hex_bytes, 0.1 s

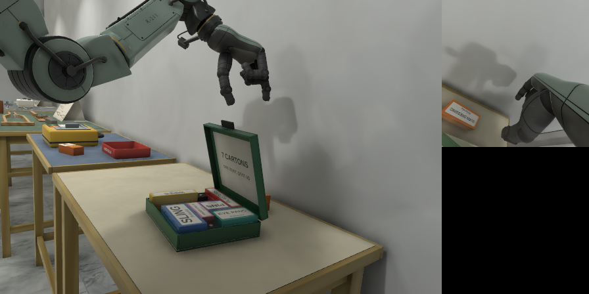R 65 -4 747, 25 94 -23, 92 -16 35, 48, tips 19 10 149, 19 102 150, 8 53 90, -13 49 80. Base. Camera 274, 1 16 99, 100 -7 0

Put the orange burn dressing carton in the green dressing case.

8AE8448CD84B78278B941800800800800800800800800800800800800800800800
